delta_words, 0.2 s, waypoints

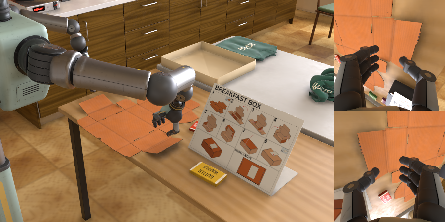R -9 906 1397, -30 90 31, -63 -44 64, 43, tips 0 -31 145, 23 30 146, 0 30 146, -23 30 146. L -359 904 1759, 31 90 -32, -62 44 64, 44, tips 0 31 145, 23 -30 147, 0 -30 147, -23 -30 146. Base. Camera 1011, 0 51 86, 100 0 0

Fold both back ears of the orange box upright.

R right 2 down 3 away 8 tipnear 1 ccw 9 tipright 1 open 9t500494500i500505500m500506500r500505500 L right 7 down 5 away 2 tipaway 1 cw 9 tipright 1 open 8t500505500i500495500m500495500r500495500 B500500500
